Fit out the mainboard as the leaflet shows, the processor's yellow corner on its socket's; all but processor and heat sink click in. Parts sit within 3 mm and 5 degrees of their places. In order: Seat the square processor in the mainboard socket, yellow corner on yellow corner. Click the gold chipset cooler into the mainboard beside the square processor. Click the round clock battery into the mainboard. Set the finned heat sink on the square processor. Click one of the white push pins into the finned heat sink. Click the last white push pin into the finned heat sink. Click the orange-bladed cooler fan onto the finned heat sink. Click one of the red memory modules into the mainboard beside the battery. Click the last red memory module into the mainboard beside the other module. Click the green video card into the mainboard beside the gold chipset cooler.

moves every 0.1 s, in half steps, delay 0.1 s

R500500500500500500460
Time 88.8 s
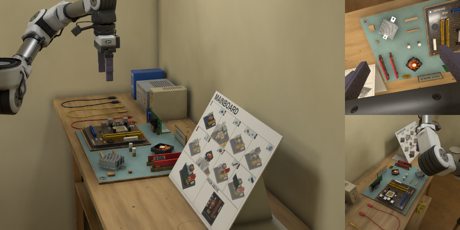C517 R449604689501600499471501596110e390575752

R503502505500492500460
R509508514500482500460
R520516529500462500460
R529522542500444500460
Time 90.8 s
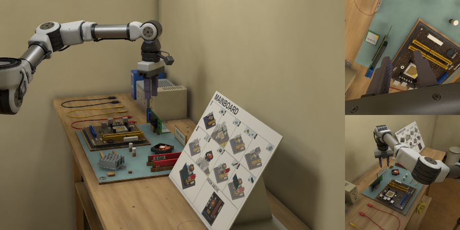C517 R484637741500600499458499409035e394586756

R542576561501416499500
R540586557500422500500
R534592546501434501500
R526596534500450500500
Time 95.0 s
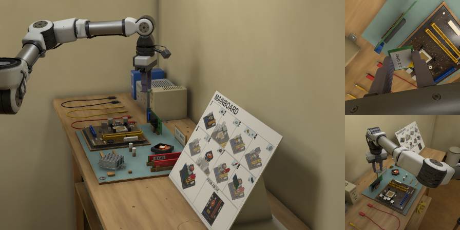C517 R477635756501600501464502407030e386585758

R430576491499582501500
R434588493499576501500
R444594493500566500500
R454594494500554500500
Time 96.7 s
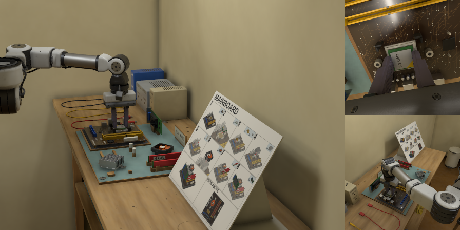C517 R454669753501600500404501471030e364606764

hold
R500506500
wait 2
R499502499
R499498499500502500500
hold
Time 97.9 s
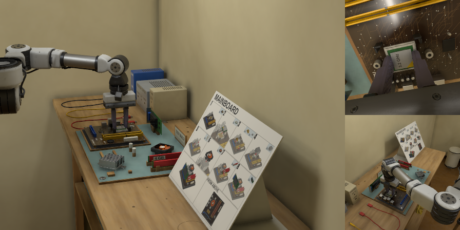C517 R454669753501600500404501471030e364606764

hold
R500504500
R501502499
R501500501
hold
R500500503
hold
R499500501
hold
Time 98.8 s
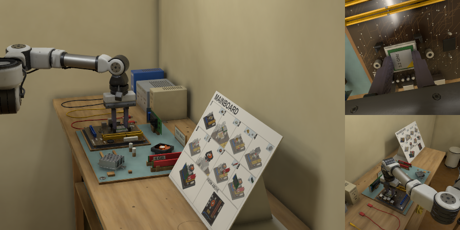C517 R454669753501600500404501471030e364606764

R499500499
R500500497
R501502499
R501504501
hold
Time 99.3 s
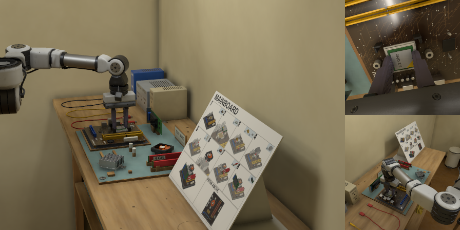C517 R454669753501600500404501471030e364606764

R500502500
hold
hold
R500502500500498500505
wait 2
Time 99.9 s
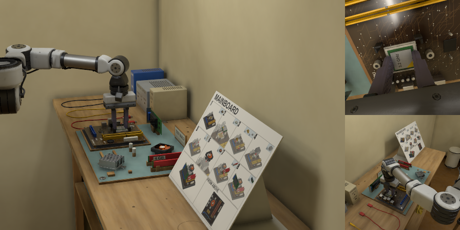C517 R454670753501600500404501471030e364606764

hold
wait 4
R501484499
R505470494
R526462477500502500500
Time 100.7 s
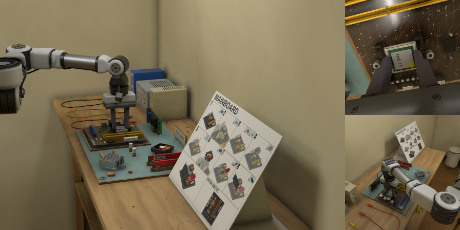C517 R454669753501600500404501471035e364606764

R550470456
R570478439500504500500
R578486430
R582492426500504500500
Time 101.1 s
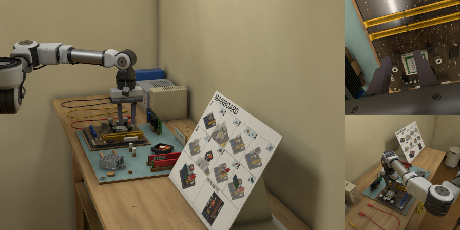C517 R463662745501600500404501472035e373602764

R582498426500504500500
R582502426500504500500
R582504426500504500500
R583508424
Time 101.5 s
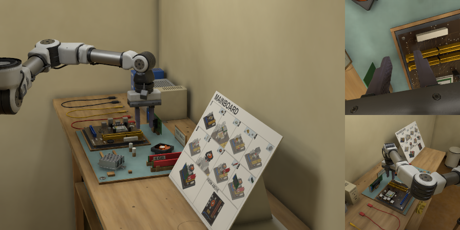C517 R480662730500600500403500475035e394601761

R583510424501504499500
R582512426
R581516427499504499500
R579520429499504499500
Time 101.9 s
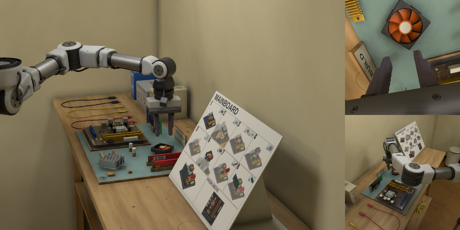C517 R496663715500600501403501477035e414602753

R575524433
R559522448501502499500
R540518464
R522510482
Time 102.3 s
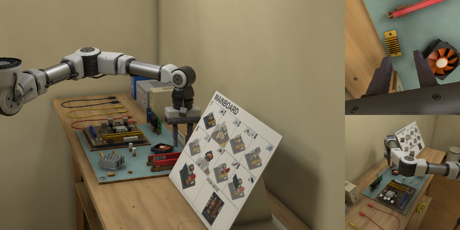C517 R511668702500600500402500479035e430605742

hold
hold
R499500501
hold
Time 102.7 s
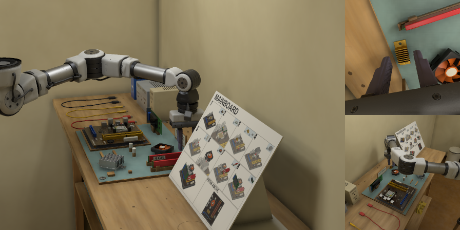C517 R514669699501600500402501479035e432606740

R500504500
R500512500
R500520500
R500522500
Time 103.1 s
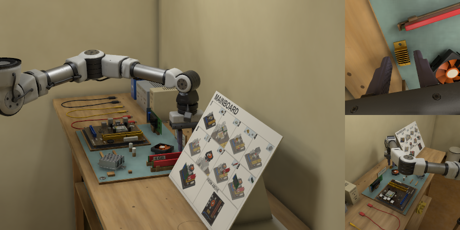C517 R514671699501600500402501479035e432606740

R500516500
R500510500
R500506500
hold
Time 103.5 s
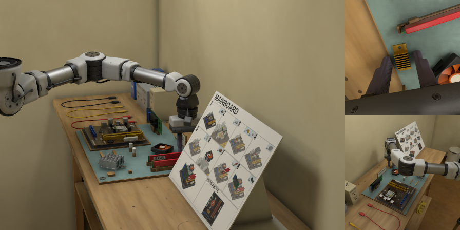C517 R514674699501600500402501479035e432608740

hold
hold
R500500500500500500465
hold
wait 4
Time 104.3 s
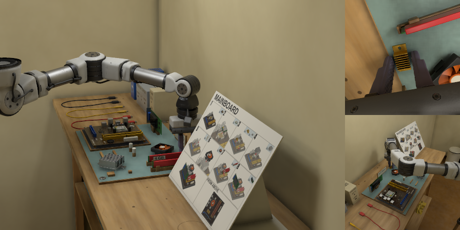C517 R514674699501600500402501479021e432608740

hold
hold
R500492500
R497476503
R481462512
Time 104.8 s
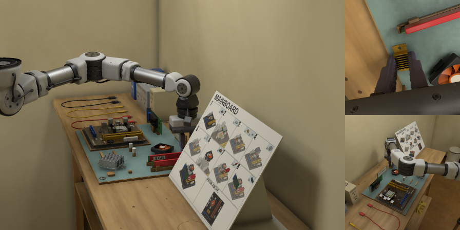C517 R514673699501600500402501479019e432608740

R454456528
R430462542499498501500e435486549
R417470552e418488556
R411480555499496501500
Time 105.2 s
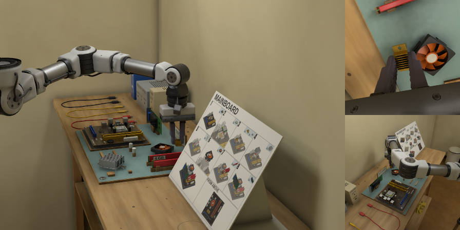C517 R504665705501600500402501478019e425604746

R407484557
R406490558501496501500
R406494558
R407496557
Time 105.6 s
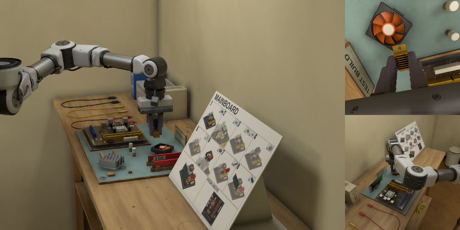C517 R485662717501600500403501476019e406602757

R407496557499498501500
R409500558499496501500
R409502558
R407504557500496500500
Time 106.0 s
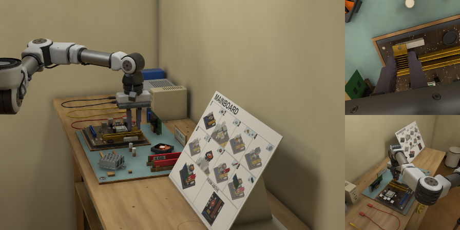C517 R466662729501600500403501474019e384601762

R407506557
R410512556500496503500
R412516553
R425518546
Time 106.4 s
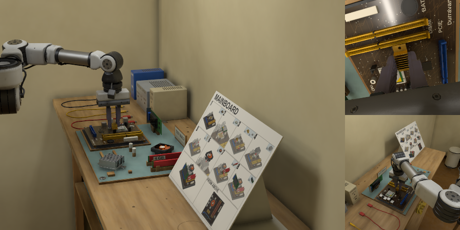C517 R448663741501600500404501472019e362602763

R444516533500498500500
R466512520
hold
hold
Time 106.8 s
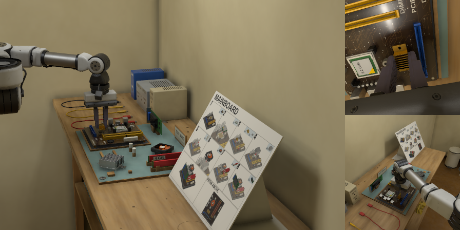C517 R437666747501600500404501471019e348604761

hold
hold
R501502501
R501506501
R500508500
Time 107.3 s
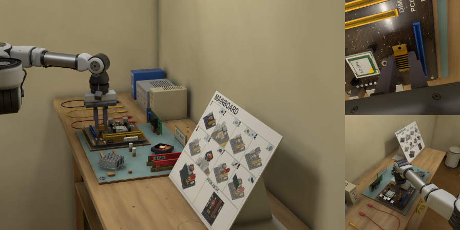C517 R437666747500600500404500471019e347604761

R500506500
R500508500
R500512500
R500514500
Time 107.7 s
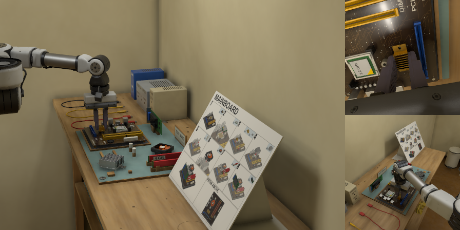C517 R438668747501600500404501471019e348605761

R500512500
hold
R500510500
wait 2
R500516500
R500522500
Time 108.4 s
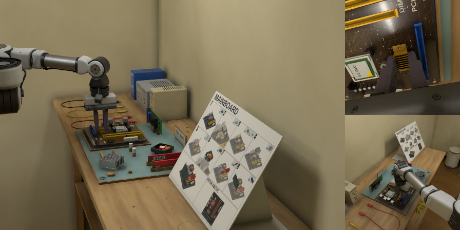C517 R437669747501600500404501471019e348605761

R500528500
R500534500
hold
hold
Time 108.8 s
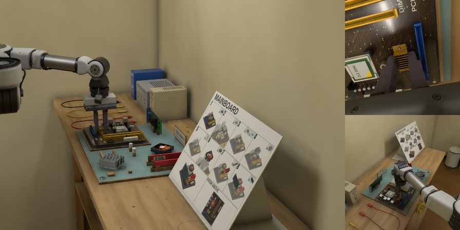C517 R437669747501600500404501471019e348606761

R500522500
R500510500
R500502500
R500496500
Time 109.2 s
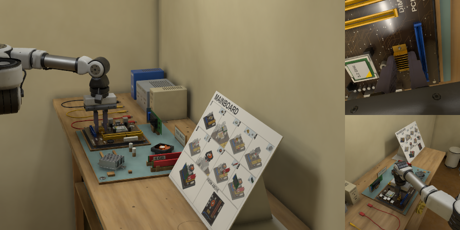C517 R437669747501600500404501471019e348605761

hold
hold
R500496500500500500510
R500496500500500500507
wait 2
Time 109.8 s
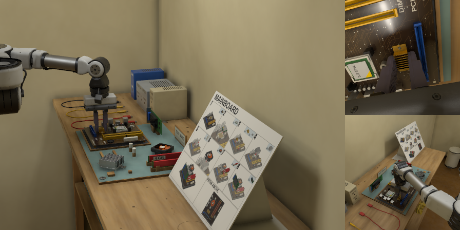C517 R437669747501600500404501471020e347605761

hold
hold
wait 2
R500482500
R500464494
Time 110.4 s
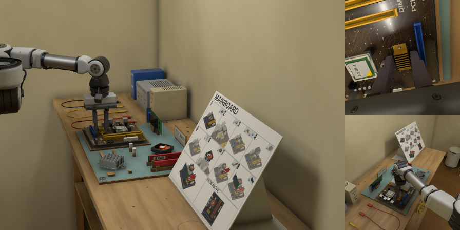C517 R437669747501600500404501471026e347605761

R504460469500504500500e507488501
R506468439500510500500e519488503
R512478409500516500500
R514484394500518500500
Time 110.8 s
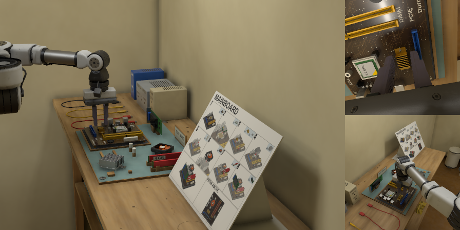C517 R438662741501600500403501474026e349602761

R514490384500518500500
R514494384500518500500
R513498383500518500500
R514500384500520500500
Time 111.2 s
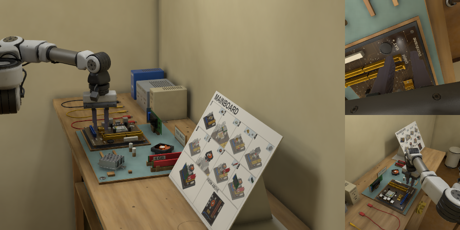C517 R440659721501600501401501485026e361598762

R516504383500520500500
R516506383499518499500
R514510384497518500500
R514512384499518501500
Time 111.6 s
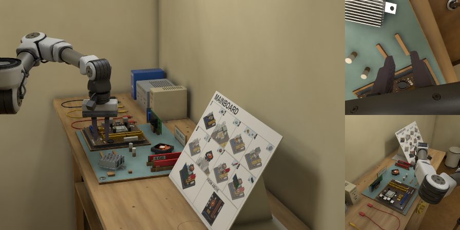C517 R444660695501600501400501500026e383595761

R514516384500518500500
R516520386500518500500
R515528390499518499500
R514534397499516499500
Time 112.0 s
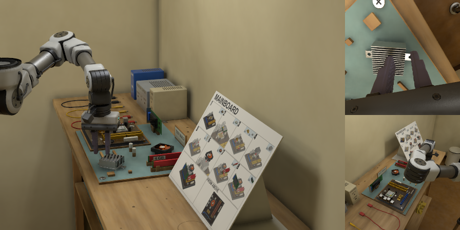C517 R446663671500600501401500513026e409593753

R511534419499514499500
R508528446500510500500
R504516474
R501506490
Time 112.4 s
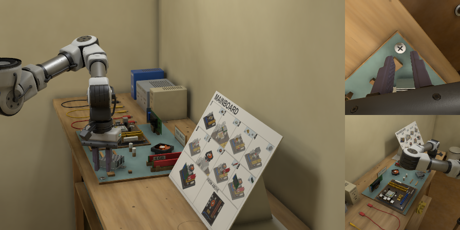C517 R448670654501600501403501522026e429595741

hold
hold
hold
R500508500
R499514499497500500500
